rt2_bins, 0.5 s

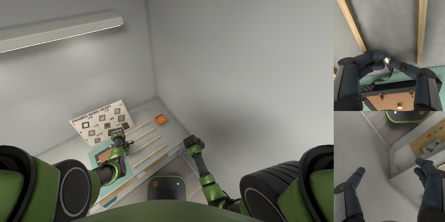R 368 -219 110, 9 2 -100, -6 100 2, 111, tips 0 -65 146, 12 64 147, -12 63 146. L 392 351 0, 1 1 -100, -95 -31 -2, 7, tips 0 8 128, 12 -15 131, -12 -16 129. Base. Head 0 55. Camera 103 -1 1018, 57 0 -82, 0 -100 0

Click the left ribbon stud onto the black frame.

0 128 128 128 128 128 128 30 128 128 128 128 128 128 128 128 128 128 128 136 128 128 128 255 128 129 129 128 128 128 128 128 128 128 128 128 128 128
